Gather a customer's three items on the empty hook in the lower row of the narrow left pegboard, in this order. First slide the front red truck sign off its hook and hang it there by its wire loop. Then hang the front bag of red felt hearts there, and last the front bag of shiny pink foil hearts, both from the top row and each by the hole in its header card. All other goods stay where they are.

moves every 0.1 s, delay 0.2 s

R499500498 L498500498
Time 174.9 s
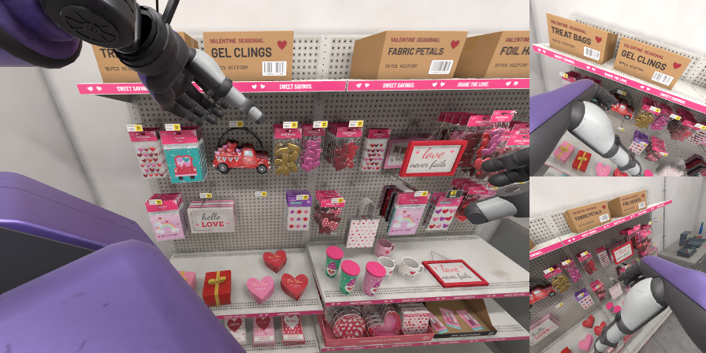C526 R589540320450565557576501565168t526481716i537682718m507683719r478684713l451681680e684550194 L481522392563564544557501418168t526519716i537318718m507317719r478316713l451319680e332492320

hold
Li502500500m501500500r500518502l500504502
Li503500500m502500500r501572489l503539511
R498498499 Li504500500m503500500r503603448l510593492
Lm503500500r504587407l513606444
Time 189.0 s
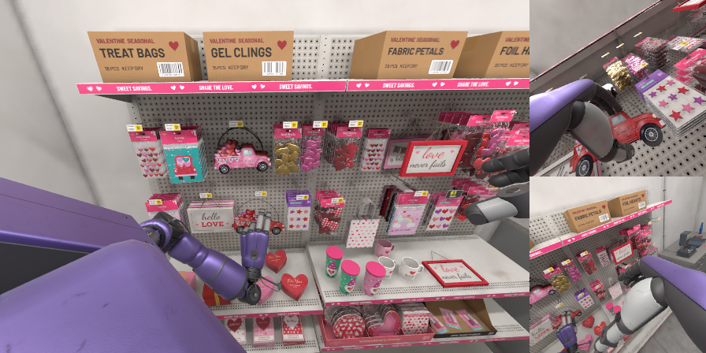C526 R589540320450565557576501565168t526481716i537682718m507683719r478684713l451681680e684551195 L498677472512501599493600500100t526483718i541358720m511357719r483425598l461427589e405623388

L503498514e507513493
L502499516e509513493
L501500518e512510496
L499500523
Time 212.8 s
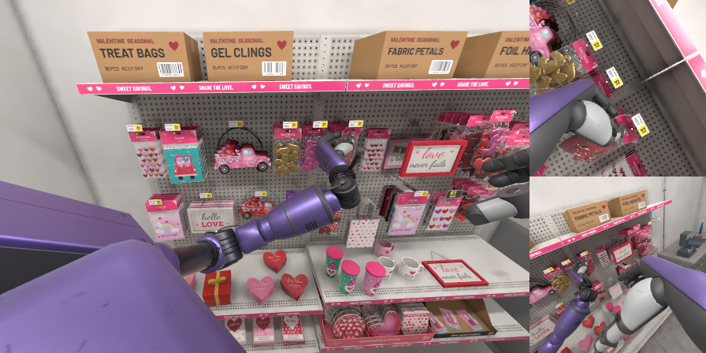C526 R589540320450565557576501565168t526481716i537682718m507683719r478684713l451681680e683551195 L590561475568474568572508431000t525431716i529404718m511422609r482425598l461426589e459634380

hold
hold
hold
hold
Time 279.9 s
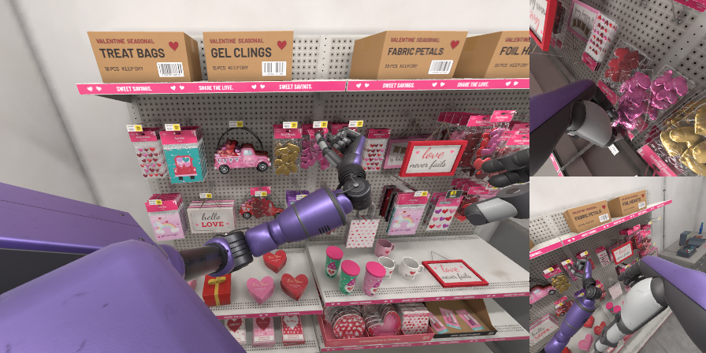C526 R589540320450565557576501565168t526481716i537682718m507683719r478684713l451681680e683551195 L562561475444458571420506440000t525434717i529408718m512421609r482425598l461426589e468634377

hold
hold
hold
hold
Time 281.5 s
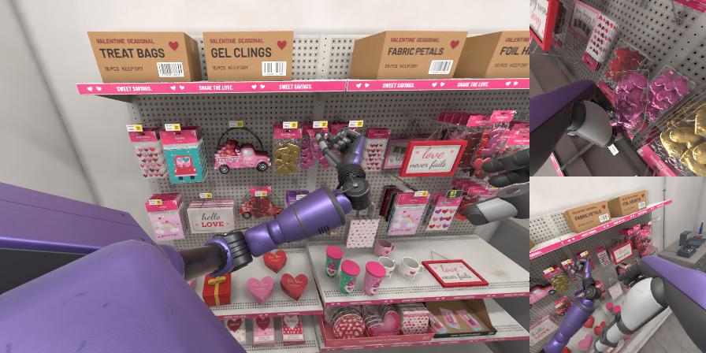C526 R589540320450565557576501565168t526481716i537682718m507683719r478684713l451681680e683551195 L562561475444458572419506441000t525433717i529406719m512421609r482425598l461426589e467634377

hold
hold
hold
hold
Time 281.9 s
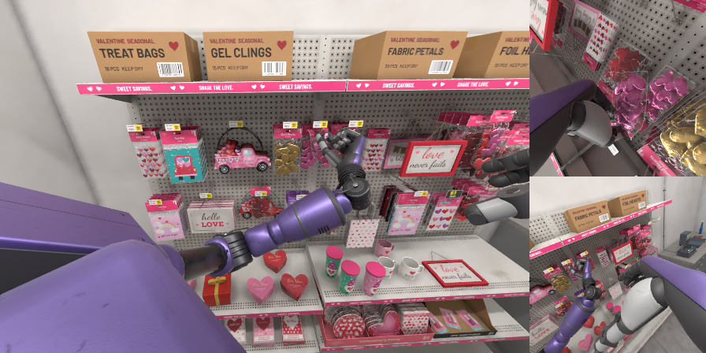C526 R589540320450565557576501565168t526481716i537682718m507683719r478684713l451681680e683551195 L562561475444458572419506441000t525433717i529406719m512421609r482425598l461426589e467634377

hold
hold
hold
hold
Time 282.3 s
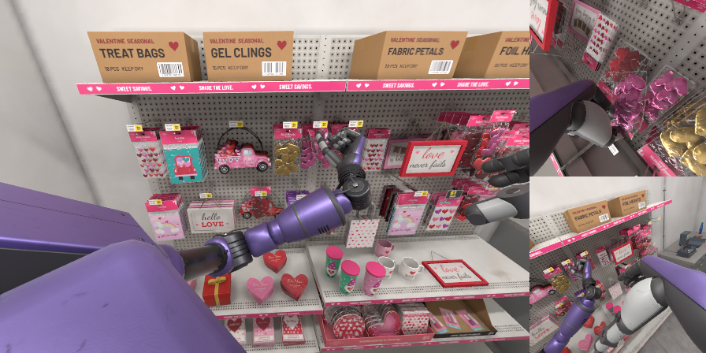C526 R589540320450565557576501565168t526481716i537682718m507683719r478684713l451681680e683551195 L562561475444458572420506441000t525433717i529407719m512421609r482425598l461426589e467634377

hold
hold
hold
hold
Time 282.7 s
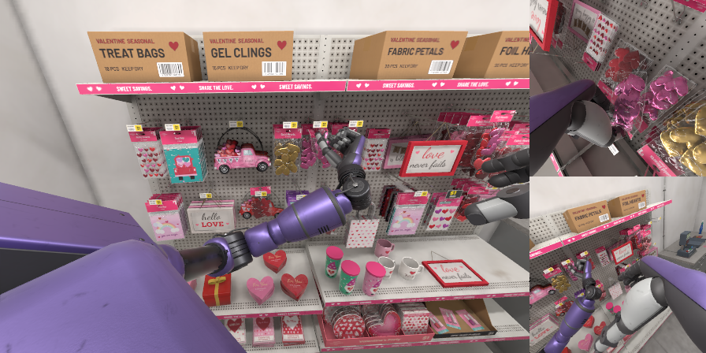C526 R589540320450565557576501565168t526481716i537682718m507683719r478684713l451681680e683551195 L562561475444458572420506441000t524433717i529407719m512421609r482425598l461426589e467634377

hold
hold
hold
hold
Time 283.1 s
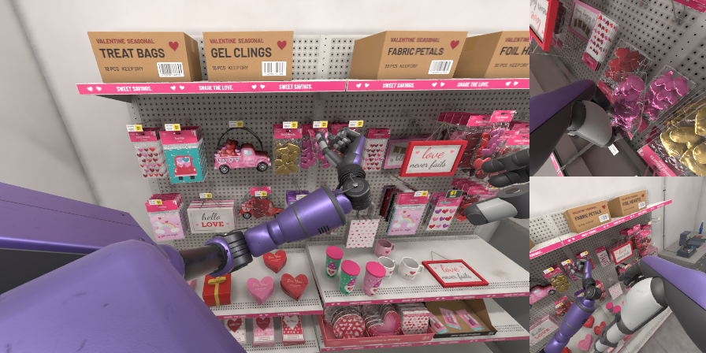C526 R589540320450565557576501565168t526481716i537682718m507683719r478684713l451681680e683551195 L562561475444458572420506441000t524433717i529407719m512421609r482425598l461426589e467634377

hold
hold
hold
hold
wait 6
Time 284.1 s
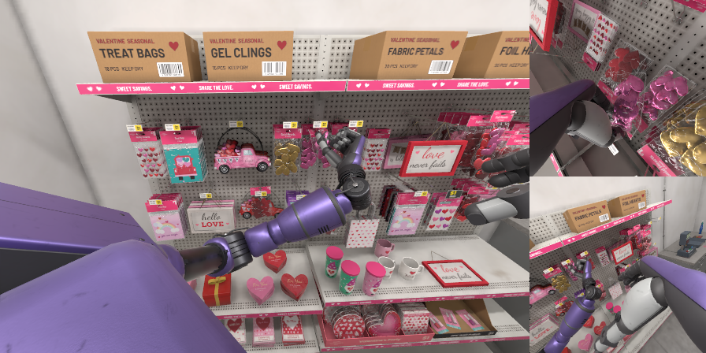C526 R589540320450565557576501565168t526481716i537682718m507683719r478684713l451681680e683551195 L562561475444458572420506441000t523433717i529407718m512421609r482425598l461426589e467634377

hold
hold
hold
hold
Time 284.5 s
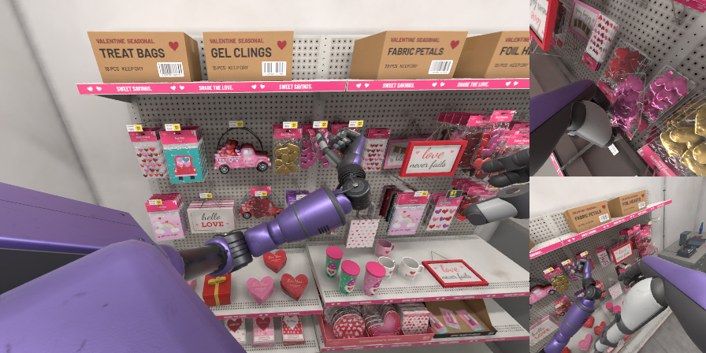C526 R589540320450565557576501565168t526481716i537682718m507683719r478684713l451681680e683551195 L562561475444458572420506441000t522433717i529407718m512421609r482425598l461426589e467634377

Lt505492498i501507498
Lt505494499i501505499
Lt505497500i500502500m500500501l501501501
Lm500500502r500500501l501501502
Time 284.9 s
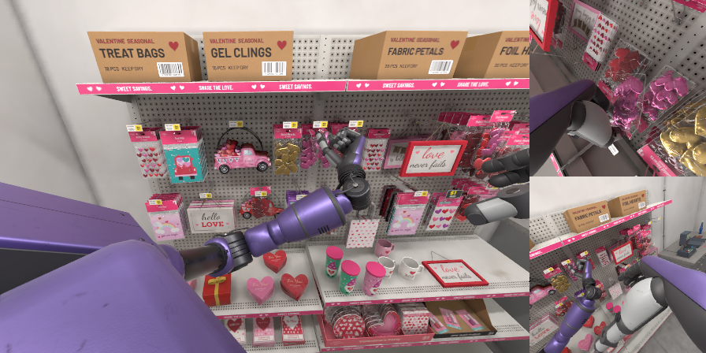C526 R589540320450565557576501565168t526481716i537682718m507683719r478684713l451681680e683551195 L562561475444458572420506441000t522433717i529407719m512421609r482425598l461426589e467634377

Lt505495499i500502499m500501503r500501502
Lm500501503r500501502l501501502
Li500503499
hold
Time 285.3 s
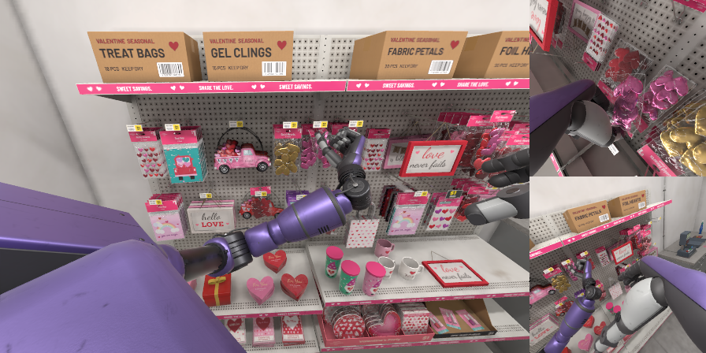C526 R589540320450565557576501565168t526481716i537682718m507683719r478684713l451681680e683551195 L562561475444458572420506441000t524434717i529407719m512422612r482426600l462427591e467634377

Lt503494499
hold
Li501504499m500500499r500499499l501500499
L499498497
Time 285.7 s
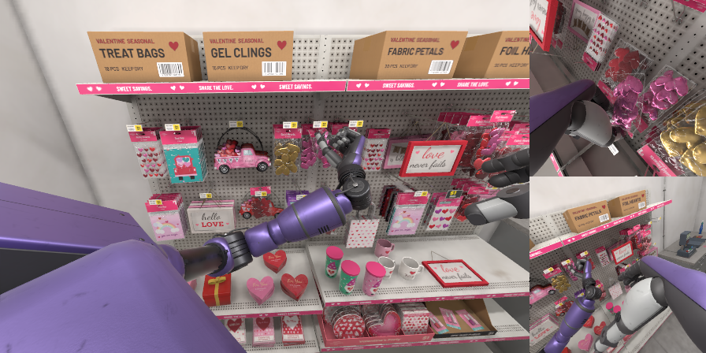C526 R589540320450565557576501565168t526481716i537682718m507683719r478684713l451681680e683551195 L562561475444458572420506441000t524434717i529407719m512422613r482426601l462428591e467634377

L499498493t503493498m500499498r500499498l501499499
L499498490i501505498e508496500
L499498488m500499498r499499498l500499499
L498497488t503492498i501506498
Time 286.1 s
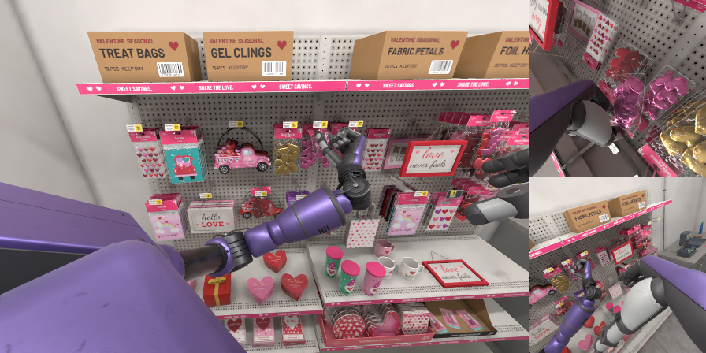C526 R589540320450565557576501565168t526481716i537682718m507683719r478684713l451681680e683551195 L562561473444458572419506441000t524434717i529407719m512422612r483425600l462427590e467634377

L499497489
L500497490t503491498i501507498
L500496491t503490497i501508497
L499496490m500500499
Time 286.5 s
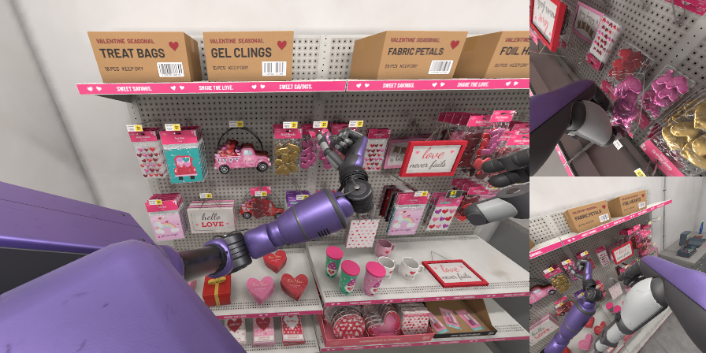C526 R589540320450565557576501565168t526481716i537682718m507683719r478684713l451681680e684551195 L562560469445458572419506441000t524433717i529407719m512421610r482425598l461427589e467635376

L499497488
L499499486i501509497
L498500485
L498502484t504490497i501510497
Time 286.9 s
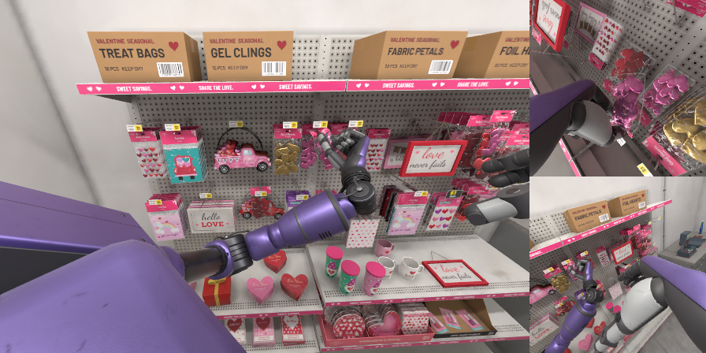C526 R589540320450565557576501565168t526481716i537682718m507683719r478684713l451681680e684551195 L563560464445458572419506441000t523432717i529406719m512421610r482425598l461427589e468637375

L496504481
L495505481
L496504483
L496502489
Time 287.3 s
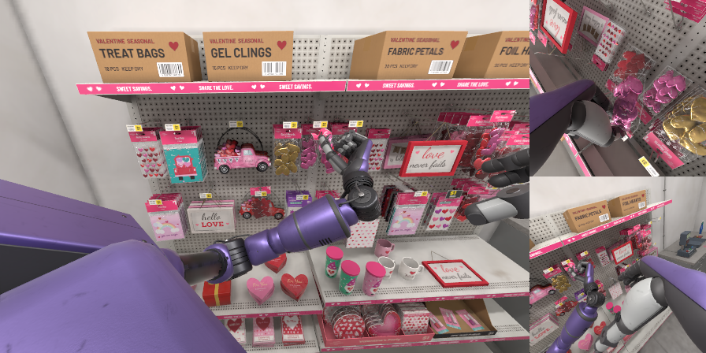C526 R589540320450565557576501565168t526481716i537682718m507683719r478684713l451681680e683551195 L562562457445458572419506442000t522433717i529407719m512421610r482425598l461427589e467640372

L498500495
hold
L499499499
hold
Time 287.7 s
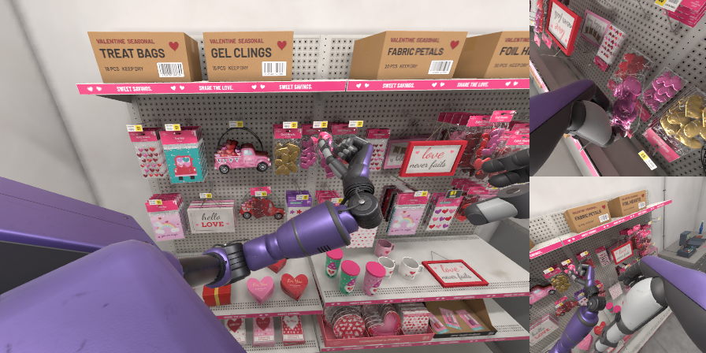C526 R589540320450565557576501565168t526481716i537682718m507683719r478684713l451681680e683551195 L561563454445458572419506442000t523433717i529406719m512421610r482425598l461427589e467641371

hold
hold
hold
hold
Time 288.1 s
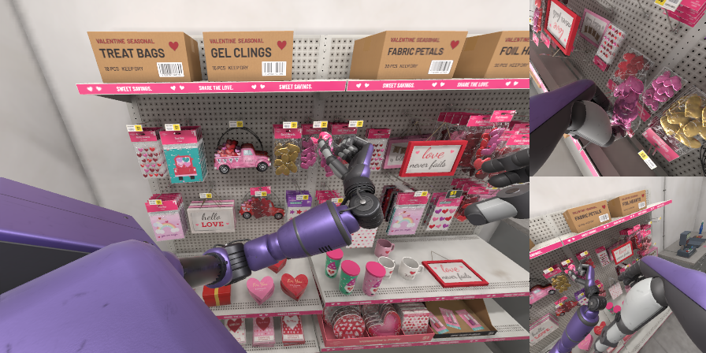C526 R589540320450565557576501565168t526481716i537682718m507683719r478684713l451681680e683551195 L561563453444458572420506441000t523433717i529406719m512421610r482425598l461427589e467641371

hold
hold
hold
hold
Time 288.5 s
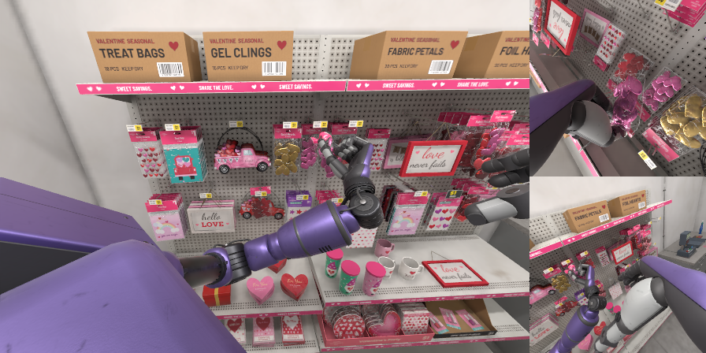C526 R589540320450565557576501565168t526481716i537682718m507683719r478684713l451681680e683551195 L561563453444458572420506441000t523433717i529407719m512421610r482425598l461427589e467641371

hold
hold
hold
hold
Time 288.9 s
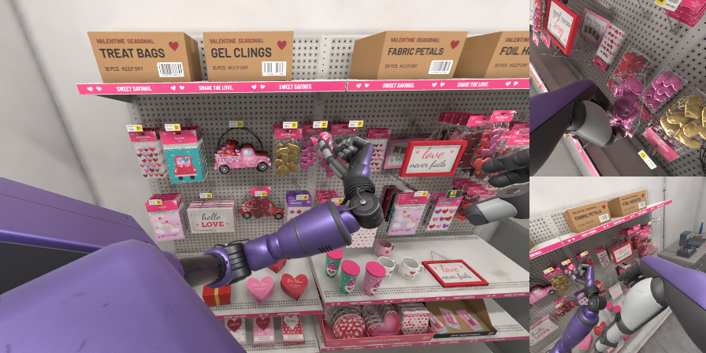C526 R589540320450565557576501565168t526481716i537682718m507683719r478684713l451681680e683551195 L561563453444458572420506441000t523433717i529407719m512421610r482425598l461427589e467641371

hold
hold
hold
hold
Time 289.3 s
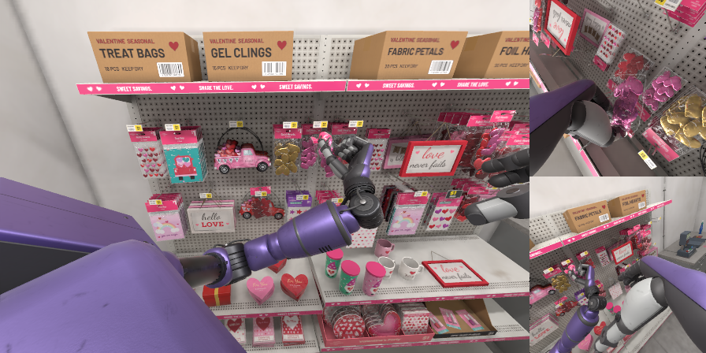C526 R589540320450565557576501565168t526481716i537682718m507683719r478684713l451681680e683551195 L561563453444458572420506441000t522433717i529407719m512421610r482425598l461427589e467641371

hold
hold
hold
hold
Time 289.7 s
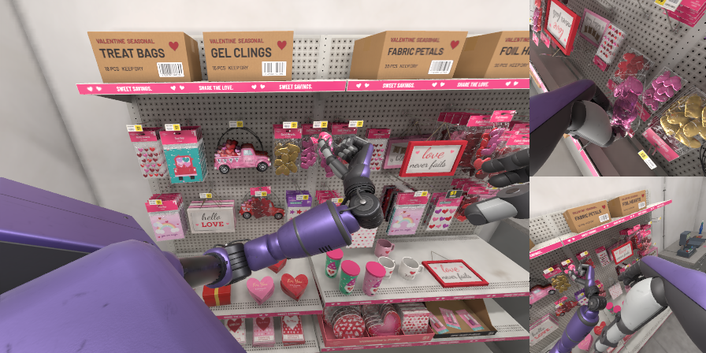C526 R589540320450565557576501565168t526481716i537682718m507683719r478684713l451681680e683551195 L561563453444458572420506441000t522433717i529407719m512421610r482425598l461427589e467641371

hold
hold
hold
hold
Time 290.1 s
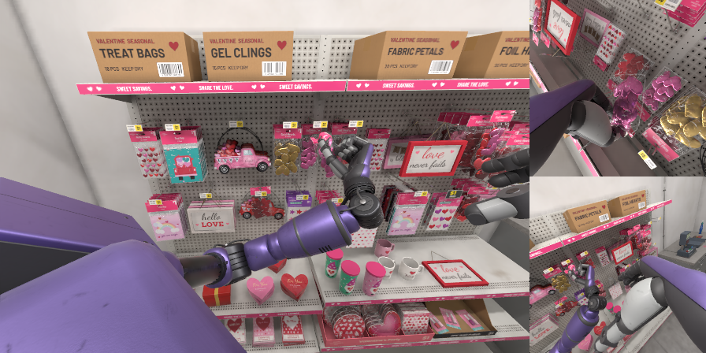C526 R589540320450565557576501565168t526481716i537682718m507683719r478684713l451681680e683551195 L561563453444458572420506441000t522432717i529406719m512421610r482425598l461427589e467641371

hold
hold
hold
hold
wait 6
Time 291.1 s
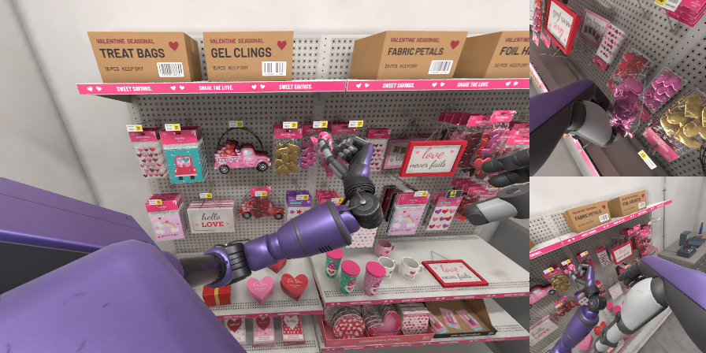C526 R589540320450565557576501565168t526481716i537682718m507683719r478684713l451681680e683551195 L561563453444458572420506441000t522432717i529407719m512421610r482425598l461427589e467641371

hold
hold
hold
hold
hold
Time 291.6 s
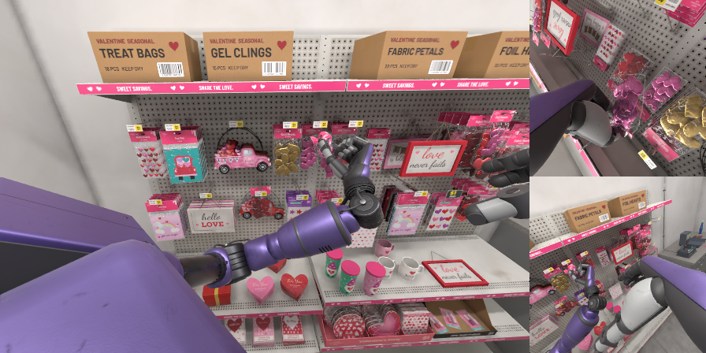C526 R589540320450565557576501565168t526481716i537682718m507683719r478684713l451681680e683551195 L561563453444458572420506441000t522432717i529406719m512421610r482425598l461427589e467641371

hold
hold
hold
hold
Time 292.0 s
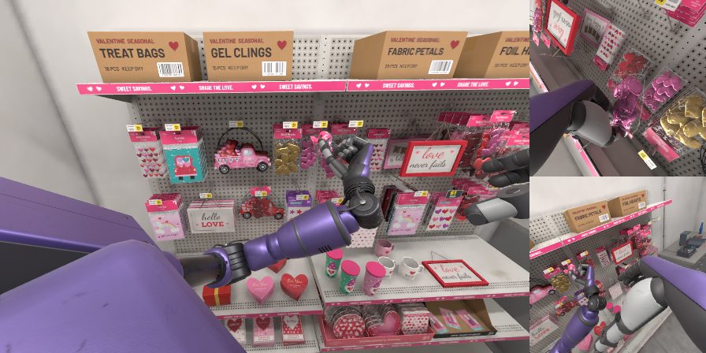C526 R589540320450565557576501565168t526481716i537682718m507683719r478684713l451681680e683551195 L561563453444458572419506441000t522433717i529407720m512421610r482425598l461427589e467641371

hold
hold
hold
hold
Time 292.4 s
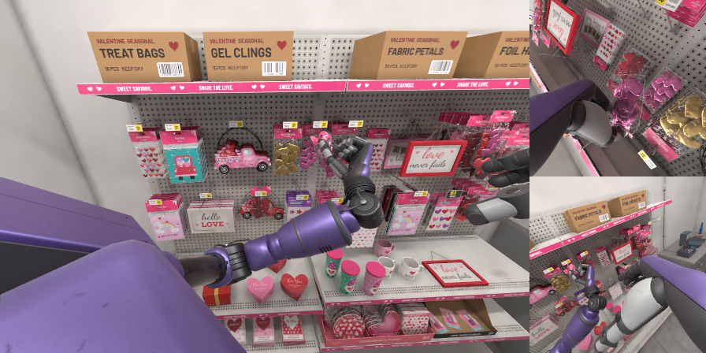C526 R589540320450565557576501565168t526481716i537682718m507683719r478684713l451681680e683551195 L561563453444458572420506441000t522433717i529407719m512421610r482425598l461427589e467641371

hold
hold
hold
hold
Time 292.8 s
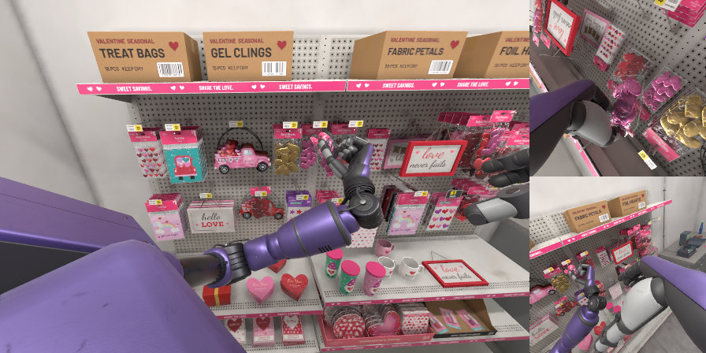C526 R589540320450565557576501565168t526481716i537682718m507683719r478684713l451681680e683551195 L561563453445458572419506441000t522433717i529407719m512421610r482425598l461427589e467641371

hold
hold
hold
hold
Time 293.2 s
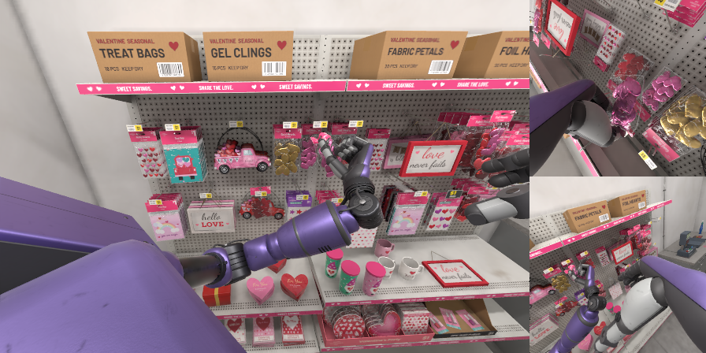C526 R589540320450565557576501565168t526481716i537682718m507683719r478684713l451681680e683551195 L561563454445458572419506441000t522432717i529406719m512421610r482425598l461427589e467641371

hold
hold
hold
hold
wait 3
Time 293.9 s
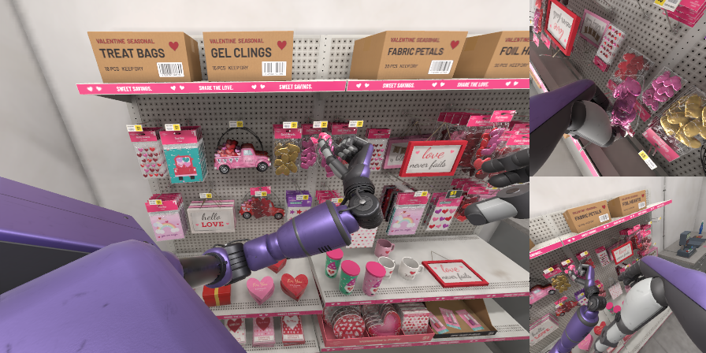C526 R589540320450565557576501565168t526481716i537682718m507683719r478684713l451681680e683551195 L561563454445458572419506441000t522432717i529406719m512421610r482425598l461427589e467641371

hold
hold
hold
hold
hold
